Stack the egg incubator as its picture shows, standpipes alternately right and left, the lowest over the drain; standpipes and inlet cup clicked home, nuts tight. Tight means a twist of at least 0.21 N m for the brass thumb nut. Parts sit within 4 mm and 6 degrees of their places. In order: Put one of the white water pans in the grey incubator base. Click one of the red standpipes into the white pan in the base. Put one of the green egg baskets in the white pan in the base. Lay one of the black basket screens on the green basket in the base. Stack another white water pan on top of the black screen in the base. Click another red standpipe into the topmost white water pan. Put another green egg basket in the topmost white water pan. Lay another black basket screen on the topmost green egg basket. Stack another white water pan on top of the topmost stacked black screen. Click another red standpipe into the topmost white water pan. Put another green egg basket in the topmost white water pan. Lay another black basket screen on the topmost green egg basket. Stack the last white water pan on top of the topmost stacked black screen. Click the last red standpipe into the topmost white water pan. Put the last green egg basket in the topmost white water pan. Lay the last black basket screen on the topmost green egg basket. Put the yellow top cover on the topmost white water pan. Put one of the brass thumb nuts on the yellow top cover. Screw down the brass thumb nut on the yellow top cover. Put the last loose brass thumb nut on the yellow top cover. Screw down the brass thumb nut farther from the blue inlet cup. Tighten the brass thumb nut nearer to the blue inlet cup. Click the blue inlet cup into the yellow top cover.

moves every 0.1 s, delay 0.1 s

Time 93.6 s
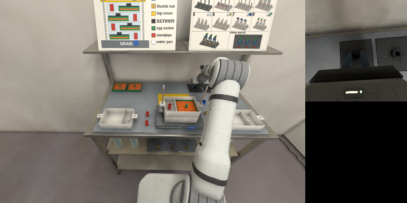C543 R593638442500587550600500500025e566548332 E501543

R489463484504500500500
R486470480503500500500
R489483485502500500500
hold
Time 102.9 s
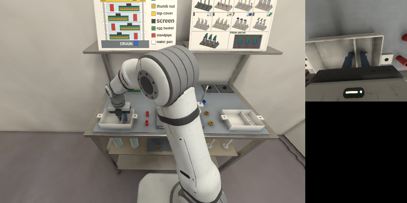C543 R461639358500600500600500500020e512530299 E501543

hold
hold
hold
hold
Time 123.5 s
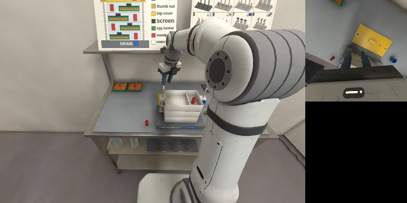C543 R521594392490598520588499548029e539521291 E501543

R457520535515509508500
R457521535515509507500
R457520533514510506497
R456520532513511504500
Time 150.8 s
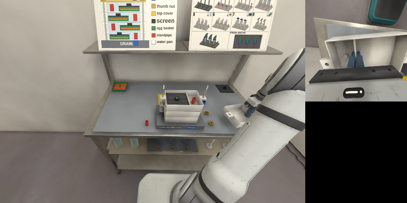C543 R641625354500600500402500480004e579529296 E501543

R498496500500498500500
R490482500500489500500
R481465500500478500500
R473453500500472500500
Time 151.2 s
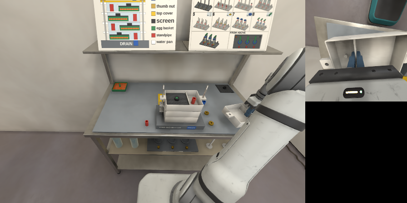C543 R638621354500600500404500471004e574527294 E501543

R470451500500470501500
R468452501500469501500
R466452501500468501500
R463453502500468501500
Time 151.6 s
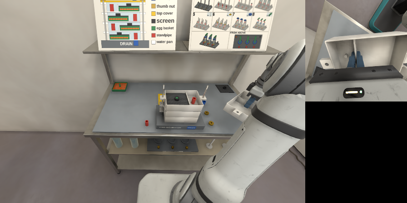C543 R626601354500600500425500433004e564522286 E501543

R462456503500469501500
R460459504500469500500
R457461505500468500500
R454464506500468501500
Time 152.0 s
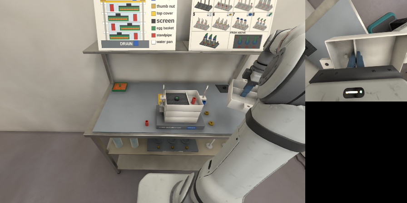C543 R610584355501600500461500408004e555519280 E501543

R452466506500469501500
R451468506500469501500
R450469504500468501500
R450471504499468501500
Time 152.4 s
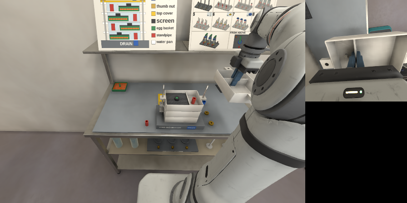C543 R591570358500600500505500400004e549518274 E501543

R450473504500468500500
R449475504500468500500
R448478503500468501500
R447483503500468501500
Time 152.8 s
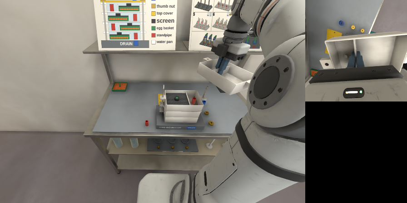C543 R570560359501600500548499412004e546518271 E501543

R447490504500468501500
R449501504500468500500
R452513504500469500500
R461528503500469501500
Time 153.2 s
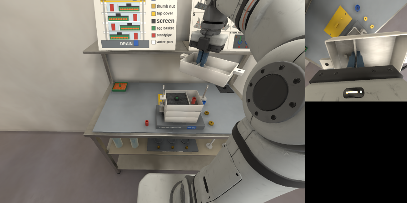C543 R550558360501600500582499443004e544517270 E501543

R471538502499469501500
R482542501500471501500
R489540501500474500500
R495535499500480500500
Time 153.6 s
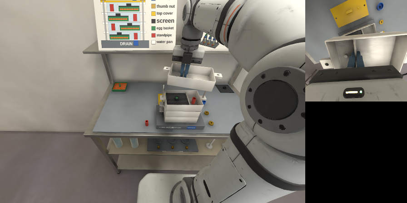C543 R539573361501600500598499481004e544517269 E501543

R498529500500485500500
R500518500500491500500
R500508500
hold
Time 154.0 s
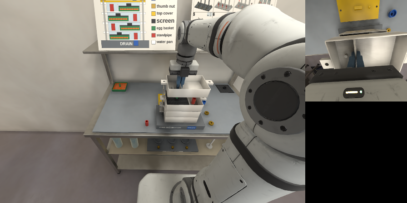C543 R538583361501600500600499500004e544517269 E501543

R500500500
hold
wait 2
R500504500
R500509500500501500500
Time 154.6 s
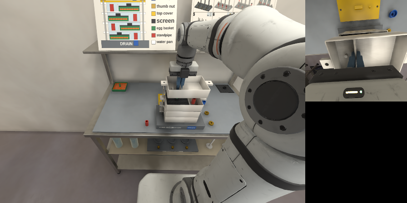C543 R538584361501600500600499500004e544517270 E501543

R500512500
R500513500
R500513500
R500513499
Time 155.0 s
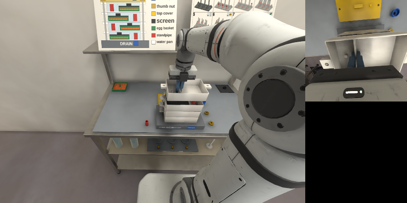C543 R538589361501600499600499499004e544518270 E501543

R500508500
hold
hold
hold
R500504500
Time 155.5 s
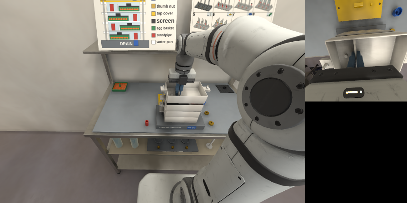C543 R538592361501600500600499499004e543518271 E501543

R500509500
R500509500
R500504500
R500501500
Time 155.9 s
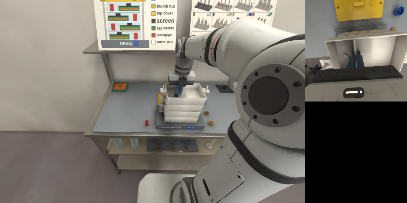C543 R538595361501600500600499500004e543518271 E501543

hold
hold
R500500500499500500516
hold
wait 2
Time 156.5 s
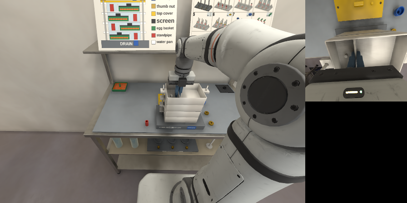C543 R538595362501600499600499499004e543518271 E501543

hold
hold
hold
hold
R500486500
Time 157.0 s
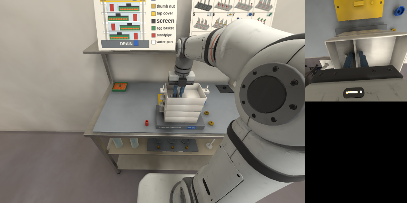C543 R538595362501600499600499500020e543518272 E501543

R500472500500500500504
R499466498500501500500
R496470495
R486474487499503500500
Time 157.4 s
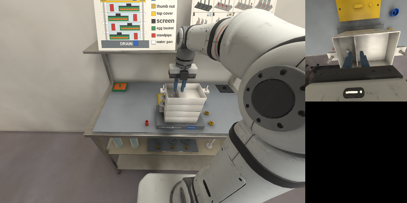C543 R537583361501600499600499499024e544517269 E501543

R475477479498504500504
R464484476497505500500
R458494477497505500503
R454508481497506501500
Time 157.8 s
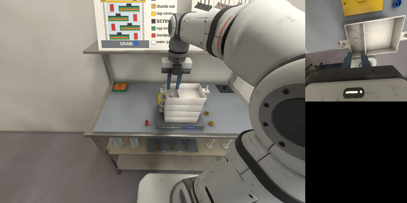C543 R524577352501600496600499492031e544517264 E501543

R455519484497506501504
R459530489497506501500
R464538491497506501500
R470544493497506501500
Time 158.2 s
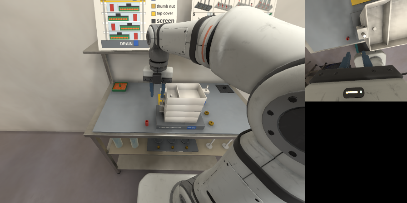C543 R508587347500600492599499484035e543517266 E501543

R476547494497506501500
R481550498497506501500
R485551501497506502504
R490550505497506502500
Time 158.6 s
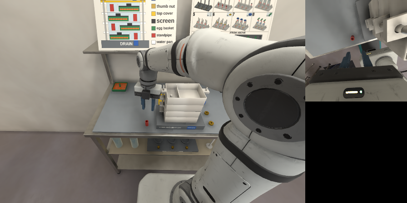C543 R500604346498599489597499477035e540518272 E501543

R495548508497505502500
R498543508497504501497
R500536506498502501500
R500522503499501501500
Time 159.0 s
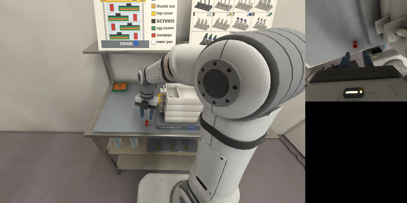C543 R498625349495599484596500471037e534520285 E501543

R501509501
R500502501
R500500500500500500500
R500500500
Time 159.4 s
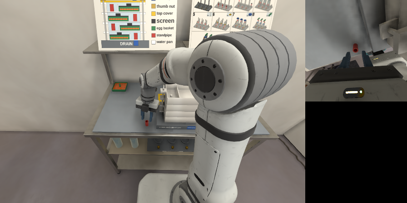C543 R498627349495598484595500470036e533521287 E501543

hold
hold
R500509501
R499517502
R499521501
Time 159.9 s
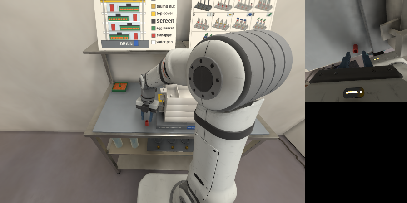C543 R498630349495599484595500470036e533521288 E501543

R500519500
R501514499
R500508500
hold
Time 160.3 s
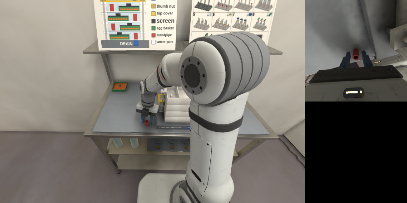C543 R498637349495598483595500470036e531522292 E501543

hold
R500500500500500500464
hold
hold
hold
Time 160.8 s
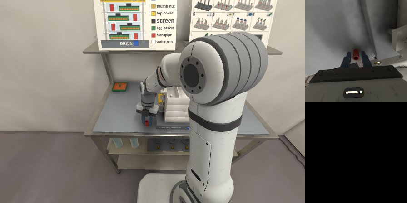C543 R497637349495598484595500470023e531523292 E501543

hold
hold
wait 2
R500487500
R500474500
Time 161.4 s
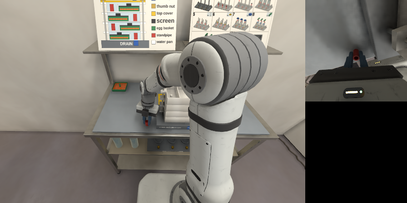C543 R497637349495598483595500470018e531522292 E501543

R499466499500502500500
R498470498500504500500
R498481498
R499492499
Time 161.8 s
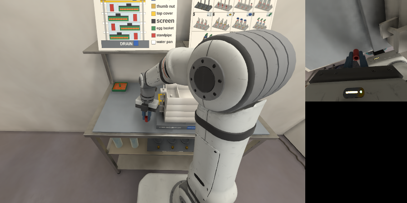C543 R497626349494599484595500468018e533521286 E501543

hold
hold
R499483496500504500500
R498464492500507500500
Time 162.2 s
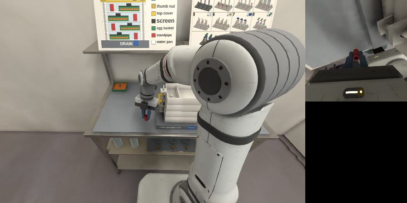C543 R497623349494598484594500467018e534520284 E501543

R501450490500509500500
R506448491500509500500
R514449494499510500500
R521450496499510500500
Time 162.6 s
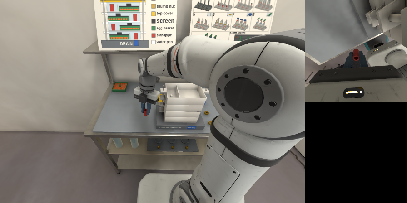C543 R498604345492599485589500455018e540518272 E501543

R527453501500509500500
R530455504500509499500
R534459508500509499500
R536463514500510499500
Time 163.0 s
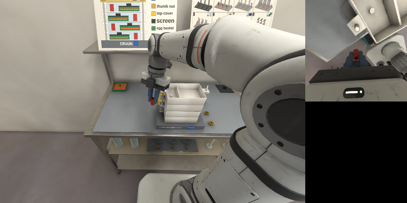C543 R509585345490599486582500443018e543517266 E501543

R538471522500510500500
R538481528500509500500
R533496530500508499500
R525508528500508499500
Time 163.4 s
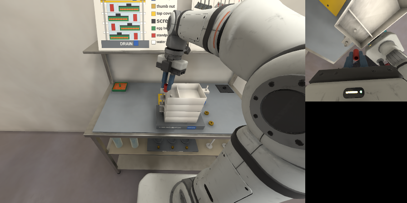C543 R524574354488598488574501432018e543518271 E501543

R514518519500507499500
R507524510500505499500
R502527503
R500525501
